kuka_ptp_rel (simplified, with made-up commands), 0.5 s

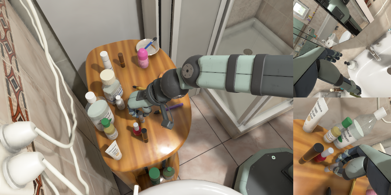R joints 122 12 -53 87 -26 -2 29, 501 -571 57, -1 0 -100, 68 -74 -1, 9, tips 13 28 104, 21 50 105, 5 50 105, -8 34 51. L joints 150 -11 46 64 54 -40 -11, 562 -22 333, 0 0 -100, -100 0 0, 81, tips 13 10 103, 18 -89 104, 3 -89 105, -11 -90 102. Torso joints 666. Camera 615 -310 640, -24 -44 -86, -82 57 -6

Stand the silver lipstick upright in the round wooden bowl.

R: PTP_REL {A1 3.90, A2 -0.65, A3 -2.45, A4 2.16, A5 -1.39, A6 -1.90, A7 -1.69}
R: GRIP(0.0)
R: SET_ring({ring_x 0.0, ring_y 0.5, ring_z -2.7})
L: PTP_REL {A1 0.09, A2 0.08, A3 0.08, A4 0.16, A5 0.03, A6 0.06, A7 0.04}
